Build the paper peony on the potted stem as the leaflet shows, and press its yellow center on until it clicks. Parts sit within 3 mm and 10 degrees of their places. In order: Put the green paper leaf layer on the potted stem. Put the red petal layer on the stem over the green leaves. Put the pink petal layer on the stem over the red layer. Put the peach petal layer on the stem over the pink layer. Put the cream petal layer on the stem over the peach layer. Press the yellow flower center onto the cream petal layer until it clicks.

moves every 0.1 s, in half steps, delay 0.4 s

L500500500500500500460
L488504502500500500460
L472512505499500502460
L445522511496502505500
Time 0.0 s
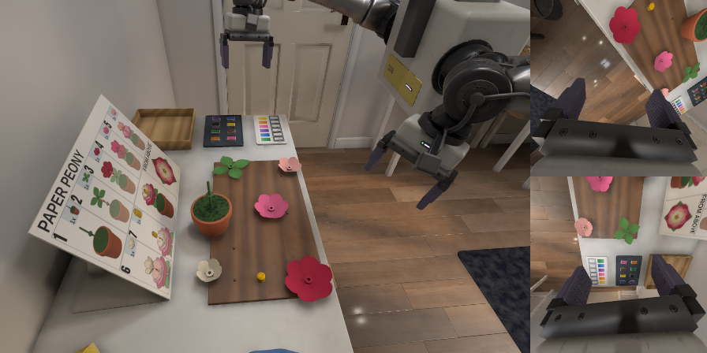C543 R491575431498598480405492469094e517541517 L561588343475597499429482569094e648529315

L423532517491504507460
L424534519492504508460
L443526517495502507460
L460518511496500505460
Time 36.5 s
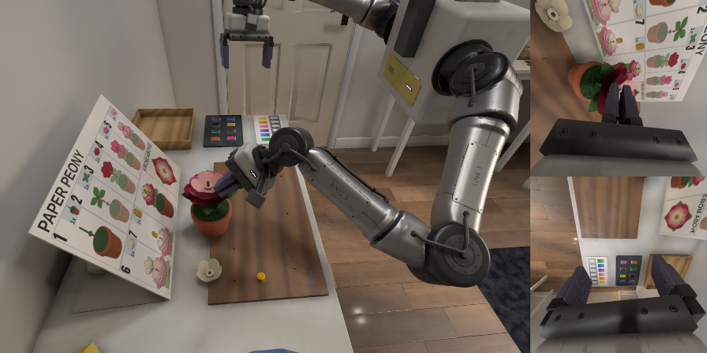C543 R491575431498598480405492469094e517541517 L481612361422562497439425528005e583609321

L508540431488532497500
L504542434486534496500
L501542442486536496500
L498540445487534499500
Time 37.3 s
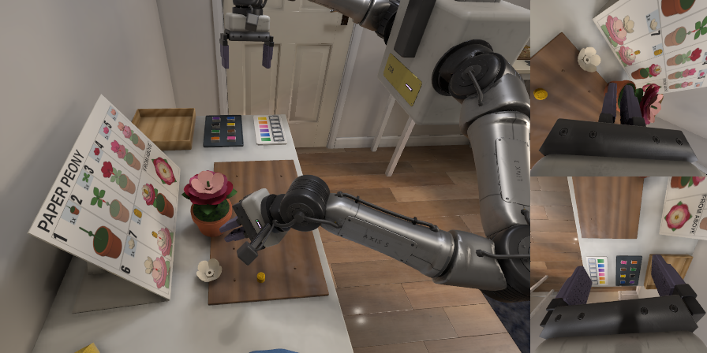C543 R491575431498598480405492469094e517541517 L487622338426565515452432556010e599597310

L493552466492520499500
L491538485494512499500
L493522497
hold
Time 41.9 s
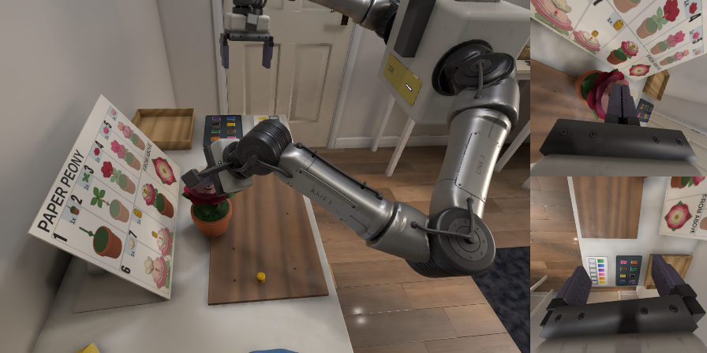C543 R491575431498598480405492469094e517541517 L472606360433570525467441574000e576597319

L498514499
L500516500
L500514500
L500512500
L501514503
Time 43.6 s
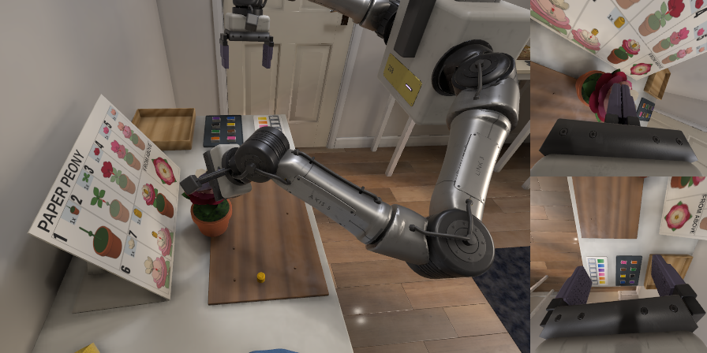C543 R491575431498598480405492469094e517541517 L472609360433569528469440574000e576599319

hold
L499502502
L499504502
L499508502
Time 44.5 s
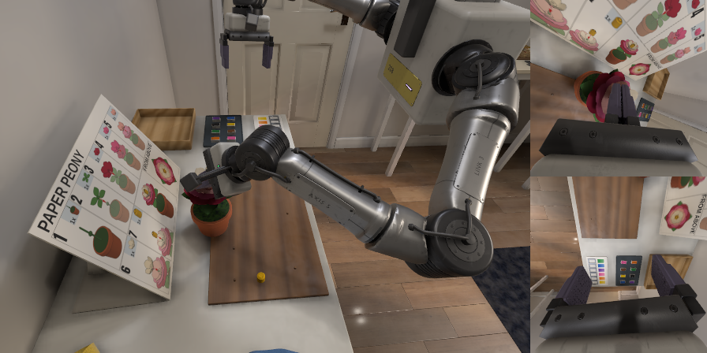C543 R491575431498598480405492469094e517541517 L472609360433569528470440574000e576599319

hold
hold
hold
L500500500500500500510
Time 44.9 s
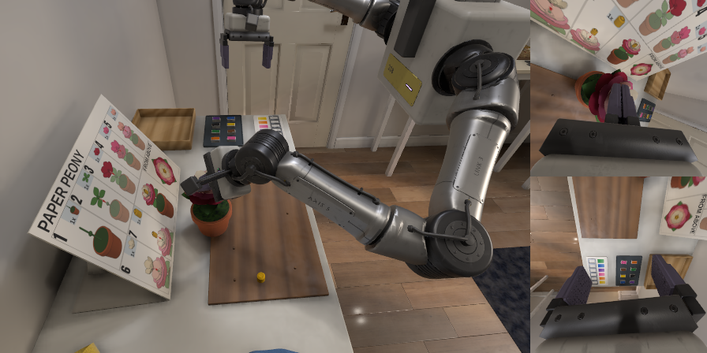C543 R491575431498598480405492469094e517541517 L472611360433569528470440574000e577599319

L500500500500500500507
hold
hold
L501492494
L505480485
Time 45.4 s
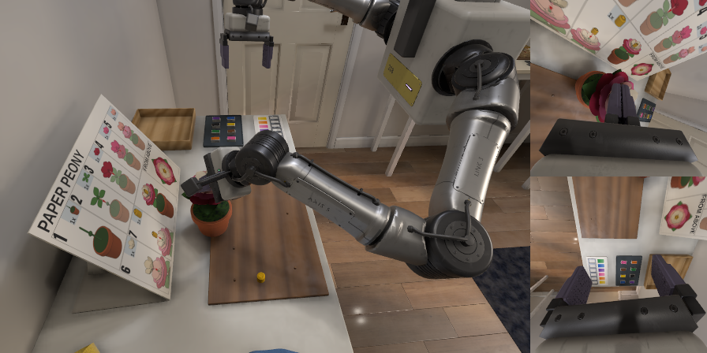C543 R491575431498598480405492469094e517541517 L472611360433569528470440574001e577600319

L516480472497498501500
L531494459490498502500
L543518451481498505525
L551538448471496507500
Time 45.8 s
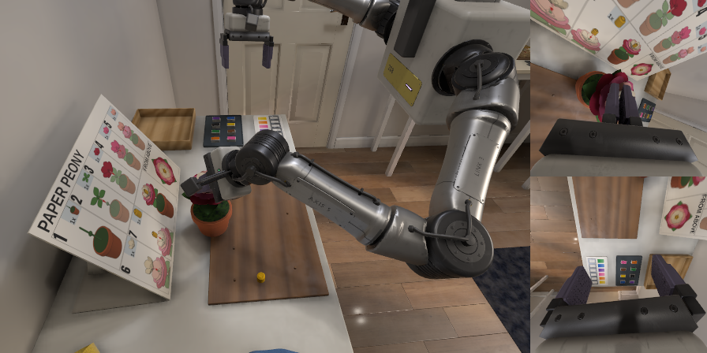C543 R491575431498598480405492469094e517541517 L472610360433569528470440574005e577599319

L553548449464494508500
L550548454464494508500
L545550461464494508500
L539552465464494508500
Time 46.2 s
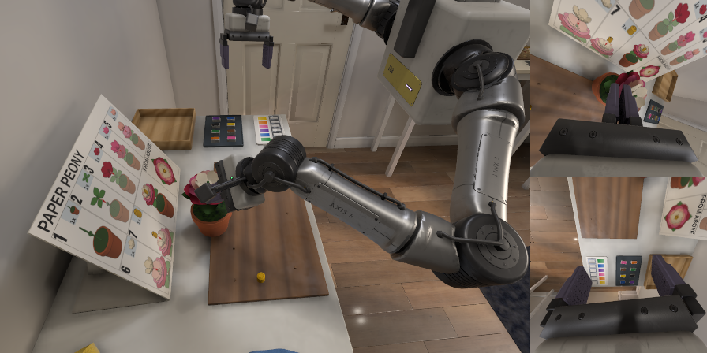C543 R491575431498598480405492469094e517541517 L479611351431569519470448580005e584596314

L541556465462494507500
L546558465462494507500
L546560463466494509500
L542560464470494509500
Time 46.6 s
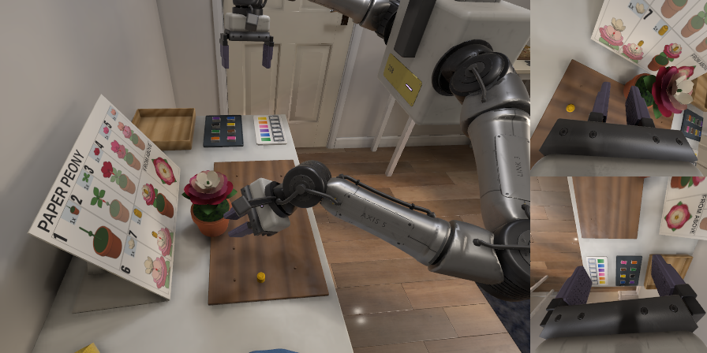C543 R491575431498598480405492469094e517541517 L490622341426567497468470590030e597593309

L530554471478496506500
L510540482488498503500
L500524491
L497510497498500499500
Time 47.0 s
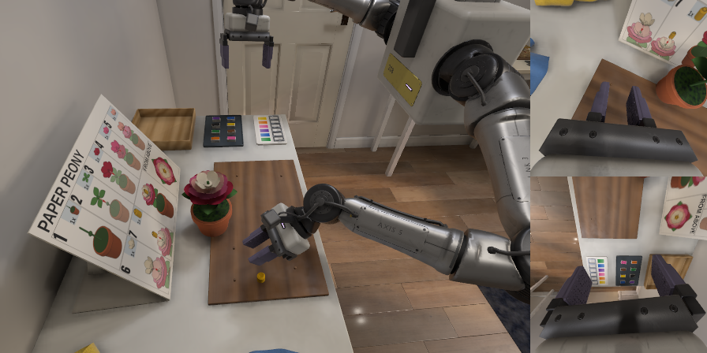C543 R491575431498598480405492469094e517541517 L500634334423559476465492593030e606593307

hold
hold
hold
L501510503
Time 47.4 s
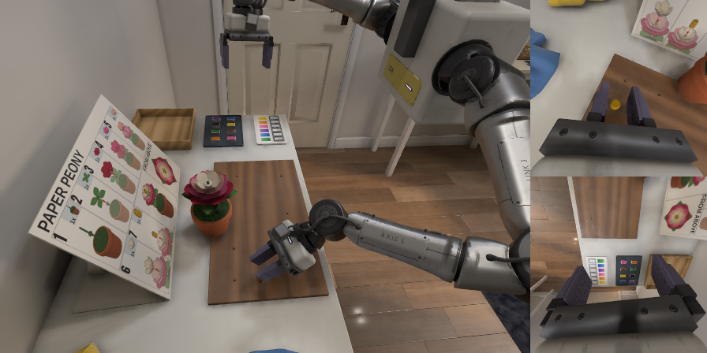C543 R491575431498598480405492469094e517541517 L502642330422555470464499593030e608595308

L500518504
L500522504
L499520502
L500516500
L500510500
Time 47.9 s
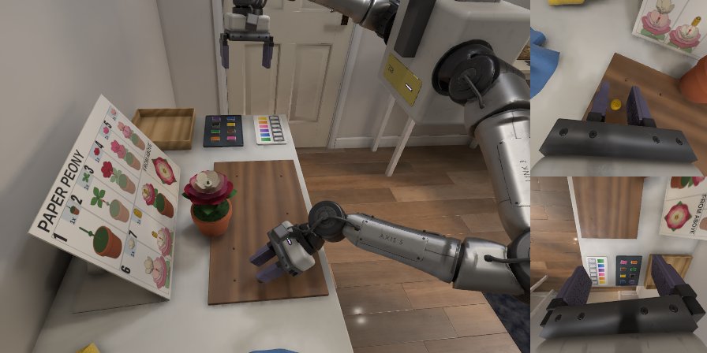C543 R491575431498598480405492469094e517541517 L502643330422556470464500593030e608596308

hold
hold
L500500500500500500470
hold
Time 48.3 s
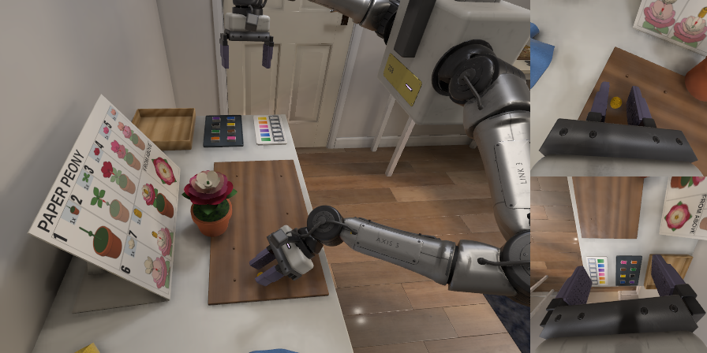C543 R491575431498598480405492469094e517541517 L502647331422556470464500593030e608598309

hold
hold
hold
hold
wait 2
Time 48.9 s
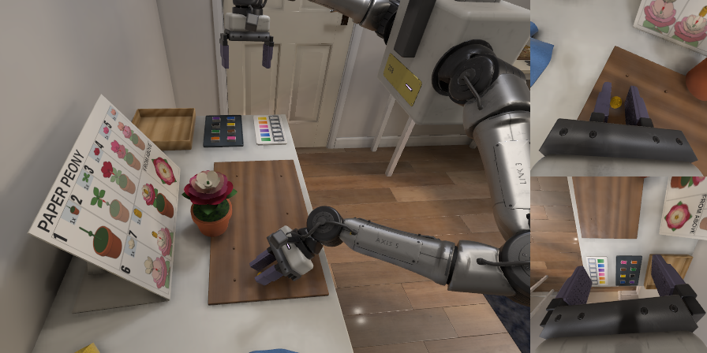C543 R491575431498598480405492469094e517541517 L502648331422556470464500593025e608599309

L500482500
L497462503
L487438514
L478422530
L468416543
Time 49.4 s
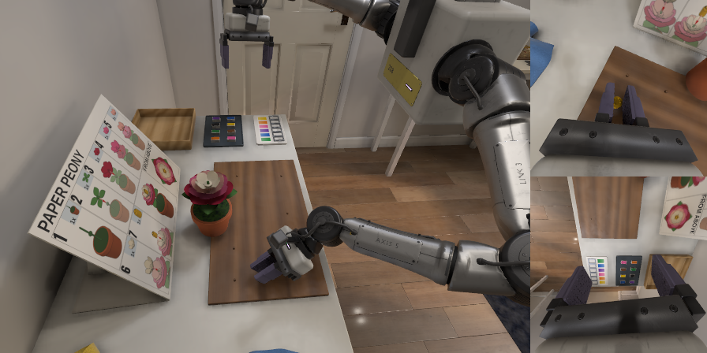C543 R491575431498598480405492469094e517541517 L502647331422556470464500593017e608599309

L463416549
L461416555
L460420557
L457424560
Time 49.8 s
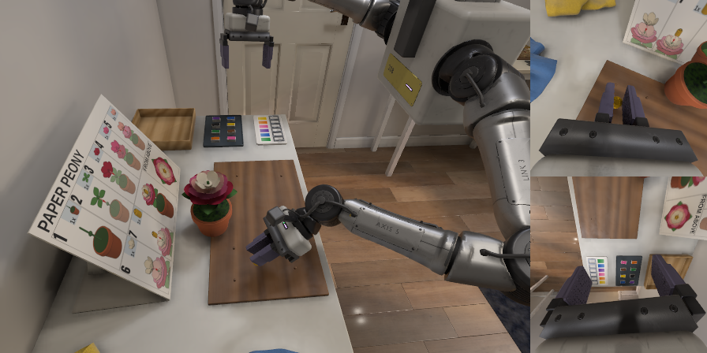C543 R491575431498598480405492469094e517541517 L499633335422556470464500593017e606596308

L451428562
L444440565
L438456567498500499500
L441480561
